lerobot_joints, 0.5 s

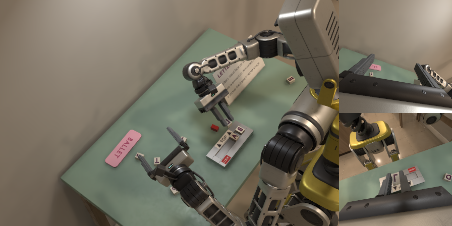R joints 75 -3 -80 63 -60 104 -99, 321 90 137, -75 11 -65, 15 99 0, 21. L joints -7 29 55 133 -94 71 2, 380 380 300, 93 -35 -11, -28 -87 41, 110. Torso joints 388. Base. Camera -185 870 1445, 42 -42 -80, -79 -61 -9
{"right_j1.pos": 74.9, "right_j2.pos": -3.2, "right_j3.pos": -80.3, "right_j4.pos": 63.2, "right_j5.pos": -60.0, "right_j6.pos": 104.1, "right_j7.pos": -99.4, "right_grip.pos": 19, "left_j1.pos": -6.7, "left_j2.pos": 29.3, "left_j3.pos": 55.4, "left_j4.pos": 133.3, "left_j5.pos": -94.1, "left_j6.pos": 71.3, "left_j7.pos": 2.3, "left_grip.pos": 100, "t1.pos": 388.4, "forward.pos": 0.0, "left.pos": 0.0, "turn_left.pos": 0.0}

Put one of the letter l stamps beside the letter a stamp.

{"right_j1.pos": 68.4, "right_j2.pos": -12.6, "right_j3.pos": -86.8, "right_j4.pos": 50.7, "right_j5.pos": -66.9, "right_j6.pos": 103.5, "right_j7.pos": -112.6, "right_grip.pos": 15, "left_j1.pos": -6.7, "left_j2.pos": 29.3, "left_j3.pos": 55.5, "left_j4.pos": 133.2, "left_j5.pos": -93.9, "left_j6.pos": 71.4, "left_j7.pos": 2.2, "left_grip.pos": 100, "t1.pos": 388.4, "forward.pos": 0.0, "left.pos": 0.0, "turn_left.pos": 0.0}
